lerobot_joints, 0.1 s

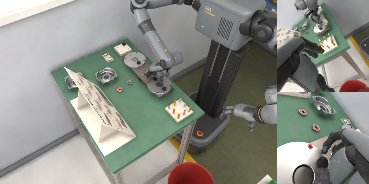R joints 81 48 -100 110 -117 95 -26, 420 -148 62, 0 1 -100, 35 -94 -1, 18, tips 17 22 108, 26 71 109, 6 44 75, -13 40 67. L joints 7 78 7 106 118 -93 -67, 449 380 242, 0 0 -100, 0 100 0, 96, tips 17 13 122, 29 -106 123, 6 -107 125, -18 -107 121. Torso joints 738. Base. Camera 1109 502 1124, -41 -47 -78, -74 68 -3
{"right_j1.pos": 80.6, "right_j2.pos": 47.7, "right_j3.pos": -100.0, "right_j4.pos": 110.2, "right_j5.pos": -117.3, "right_j6.pos": 94.7, "right_j7.pos": -25.9, "right_grip.pos": 19, "right_thumb_x.pos": 17.2, "right_thumb_y.pos": 22.3, "right_thumb_z.pos": 107.7, "right_index_x.pos": 26.1, "right_index_y.pos": 70.8, "right_index_z.pos": 109.3, "right_middle_x.pos": 5.6, "right_middle_y.pos": 43.6, "right_middle_z.pos": 74.5, "right_ring_x.pos": -13.1, "right_ring_y.pos": 40.0, "right_ring_z.pos": 66.7, "left_j1.pos": 6.9, "left_j2.pos": 78.4, "left_j3.pos": 6.7, "left_j4.pos": 105.7, "left_j5.pos": 117.6, "left_j6.pos": -92.9, "left_j7.pos": -67.2, "left_grip.pos": 100, "left_thumb_x.pos": 16.9, "left_thumb_y.pos": 12.7, "left_thumb_z.pos": 121.9, "left_index_x.pos": 29.1, "left_index_y.pos": -106.0, "left_index_z.pos": 123.5, "left_middle_x.pos": 5.6, "left_middle_y.pos": -106.9, "left_middle_z.pos": 124.6, "left_ring_x.pos": -18.0, "left_ring_y.pos": -107.0, "left_ring_z.pos": 121.0, "t1.pos": 737.8, "forward.pos": 0.0, "left.pos": 0.0, "turn_left.pos": 0.0}

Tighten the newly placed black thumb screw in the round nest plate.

{"right_j1.pos": 85.2, "right_j2.pos": 53.2, "right_j3.pos": -106.0, "right_j4.pos": 120.3, "right_j5.pos": -130.0, "right_j6.pos": 84.2, "right_j7.pos": -42.4, "right_grip.pos": 19, "right_thumb_x.pos": 17.2, "right_thumb_y.pos": 22.1, "right_thumb_z.pos": 107.9, "right_index_x.pos": 26.6, "right_index_y.pos": 70.8, "right_index_z.pos": 109.2, "right_middle_x.pos": 5.6, "right_middle_y.pos": 43.7, "right_middle_z.pos": 73.7, "right_ring_x.pos": -13.3, "right_ring_y.pos": 40.0, "right_ring_z.pos": 66.1, "left_j1.pos": 6.9, "left_j2.pos": 78.4, "left_j3.pos": 6.8, "left_j4.pos": 105.8, "left_j5.pos": 117.6, "left_j6.pos": -92.8, "left_j7.pos": -67.1, "left_grip.pos": 100, "left_thumb_x.pos": 16.9, "left_thumb_y.pos": 12.7, "left_thumb_z.pos": 122.0, "left_index_x.pos": 29.1, "left_index_y.pos": -106.0, "left_index_z.pos": 123.5, "left_middle_x.pos": 5.6, "left_middle_y.pos": -106.9, "left_middle_z.pos": 124.6, "left_ring_x.pos": -18.0, "left_ring_y.pos": -107.0, "left_ring_z.pos": 121.0, "t1.pos": 737.8, "forward.pos": -0.2, "left.pos": 0.0, "turn_left.pos": 0.0}
